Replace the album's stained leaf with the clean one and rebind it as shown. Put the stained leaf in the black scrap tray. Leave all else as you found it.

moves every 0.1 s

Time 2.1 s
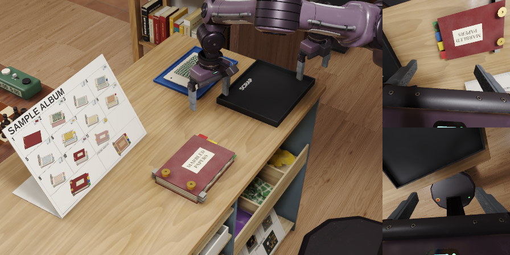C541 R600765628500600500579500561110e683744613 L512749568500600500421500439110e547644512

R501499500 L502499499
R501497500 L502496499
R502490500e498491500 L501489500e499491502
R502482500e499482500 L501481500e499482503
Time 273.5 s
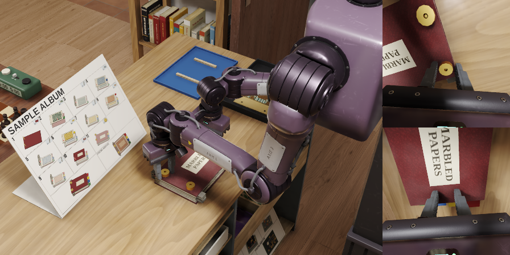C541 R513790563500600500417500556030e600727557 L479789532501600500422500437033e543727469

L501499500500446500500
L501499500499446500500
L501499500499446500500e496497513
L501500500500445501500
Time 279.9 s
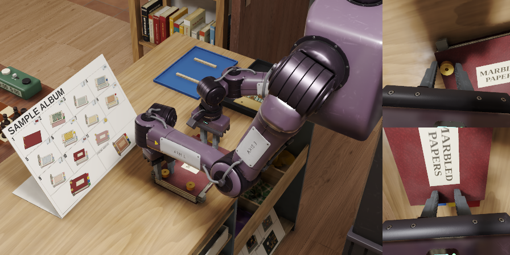C541 R513790563500600500417500556030e600726557 L479790532501600499579500561033e525723469

L501499501500477500500
L501500501500456500500e518507502
L501500500500447501500
L502499499500446501500
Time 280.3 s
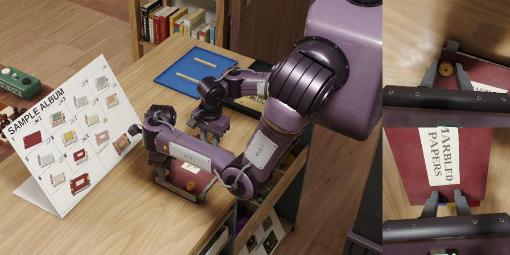C541 R513790563500600500417500556030e600727557 L479790533501600500526500597033e532725469

L501499499499445501500
L501500500499445500500
L501499500500446500500
L501499500500446501500
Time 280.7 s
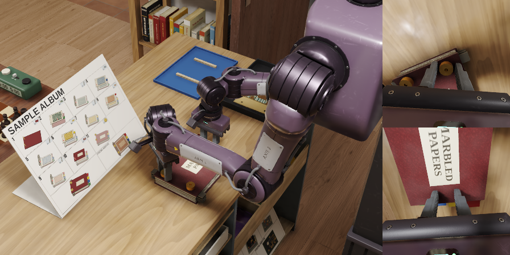C541 R513790563500600500417500556030e600727557 L480790533501600500445501584033e538726469

L501500500499446501500
L500499500499446501500
L501499500500446500500
L501500499500446500500
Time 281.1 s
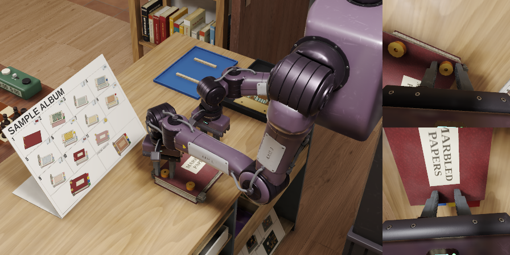C541 R513790563500600500417500556030e600727557 L480790533501600500401501516033e542727468

L501499500499446501500
L500499500499445501500
L500500500500445500500
L501500500500446500500
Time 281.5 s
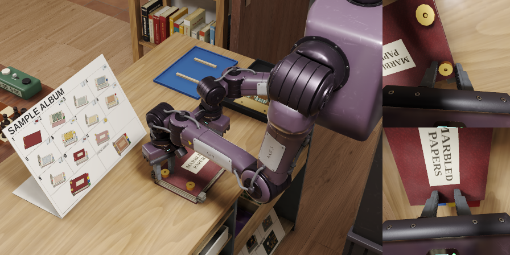C541 R513790563500600500417500556030e600727557 L479790533501600500416501445033e543727469

L501499500499446500500
L501499500499446500500
L501499500500446501500
L501500499500446501500
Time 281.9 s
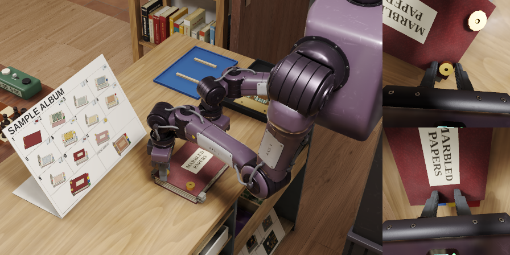C541 R513790563500600500417500556030e600727557 L480790533500600500494500400033e543727472

L501499499499446500500
L501499500499446500500e495495519
L500499500500445500500
L501499500500445500500e498496515
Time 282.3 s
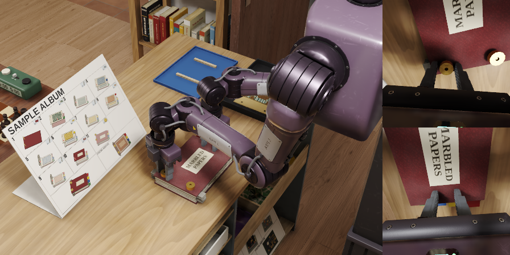C541 R513790563500600500417500556030e600727557 L479790533501600501571500429033e542725478

L501500500499446500500e498498506
L501500499499446500500e498498504
L500499499499446500500e499498504
L501499500500446500500e499499502
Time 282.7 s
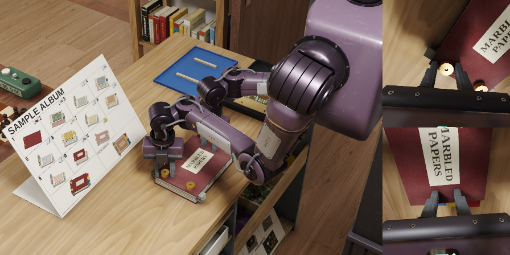C541 R513790563500600500417500556030e600727557 L480790533501600500600499494033e542724480

L501499500500445501500e499500501
L501499499499445501500e499500500
L500499499499446500500e498499500
L500500500500449500500e499500501
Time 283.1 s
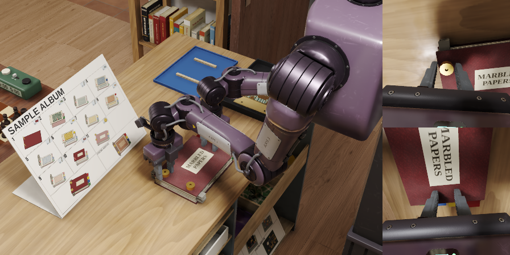C541 R513790563500600500417500556030e600726557 L479790533501600499565500576033e542724480

L501500500500468500500
L502499500500489500500
L501499500
hold
L501499499500500500497
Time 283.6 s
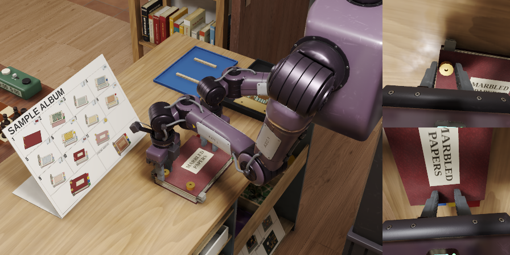C541 R513790563500600500417500556030e600727557 L480790533501600500549500587033e542725480

hold
hold
hold
L500500500500501500497
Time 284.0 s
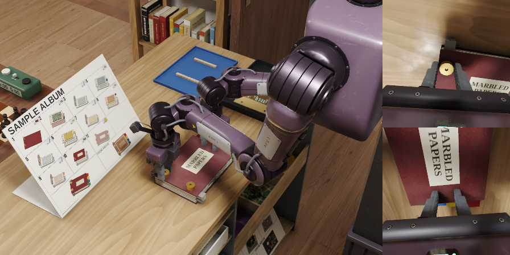C541 R513790563500600500417500556030e600727557 L480790533501600500549500587027e542725480

hold
L501499500500500500497
hold
L501499499500503501497
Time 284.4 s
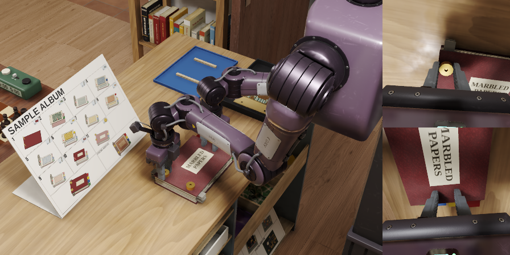C541 R513790563500600500417500556030e600727557 L480790533501600500550500587026e542725480

L501499499500523500500
L501499499500544500500
L501499499501553500500
L501499499501555500500
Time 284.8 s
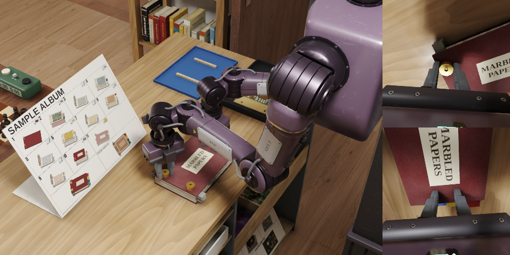C541 R513790563500600500417500556030e600727557 L480790533501600500592499539025e542726475

L500499499500556500500
L500499499500556500500
L500499499500555500500
L500499499500555500500
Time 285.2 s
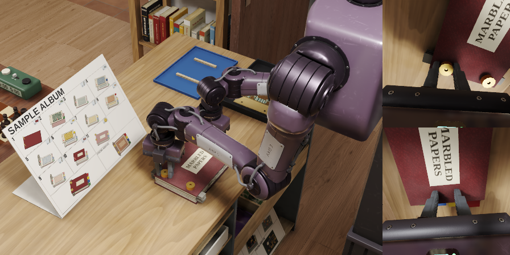C541 R513790563500600500417500556030e600727557 L480790533501600500591499458025e543727471

L500499499500555500500
L500499499500555500500
L500499499500556500500
L500499499501556500500
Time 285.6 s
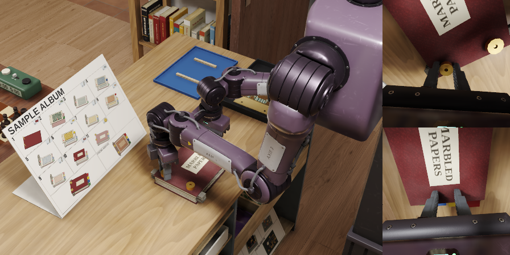C541 R513790563500600500417500556030e600727557 L480790533501600500529499404025e543727468

L500499500501555500500
L500499500500555500500
L500499500500555500500
L500499500500555500500e488498501
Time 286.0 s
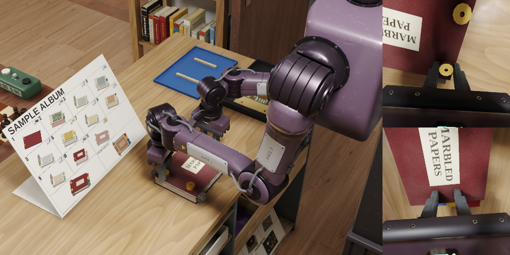C541 R513790563500600500417500556030e600727557 L480790533501600500449500414025e541727468

L500499500501555500500
L500499500501555500500
L500499500500555501500
L500499500500555501500
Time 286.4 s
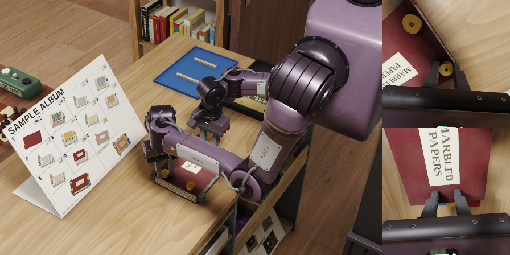C541 R513790563500600500417500556030e600727557 L480790533500600500402500480025e536726469

L500499500500556500500
L500499500500555500500e476493502
L500499500501555500500
L501499500501555500500e479493500
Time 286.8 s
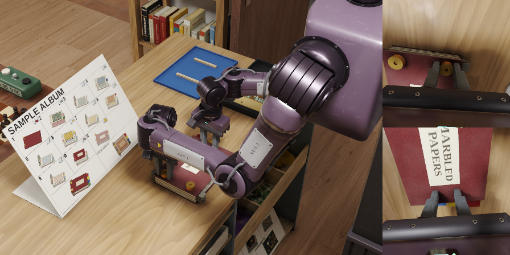C541 R513790563500600500417500556030e600727557 L480790533501600500419501559025e528724469

L501499500500555500500e487495500
L501499500500556500500e494497500
L501499500500555500500e498499500
L501499500500554500500e500500501
